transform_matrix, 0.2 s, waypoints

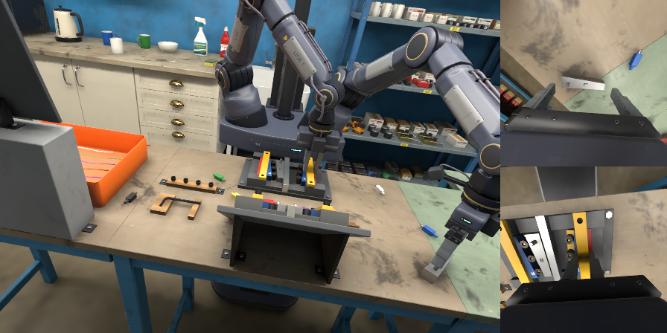R 347 97 58, 0 0 -100, 0 100 0, 20. L 608 376 69, 0 0 -100, -74 68 0, 108. Base. Camera 1085 -26 487, -85 -6 -52, -14 99 10
right matrix: -1.000 0.002 0.001 0.347 0.002 1.000 0.002 0.097 -0.001 0.002 -1.000 0.058; gripper: 0.020
left matrix: -0.675 -0.737 -0.003 0.608 -0.737 0.675 -0.002 0.376 0.004 0.000 -1.000 0.069; gripper: 0.108
base: 0.000 0.000 0.000

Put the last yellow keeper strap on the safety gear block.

right matrix: -1.000 0.003 0.002 0.347 0.003 1.000 0.003 0.097 -0.002 0.003 -1.000 0.055; gripper: 0.000
left matrix: -0.675 -0.737 -0.003 0.608 -0.737 0.675 -0.003 0.376 0.004 0.000 -1.000 0.069
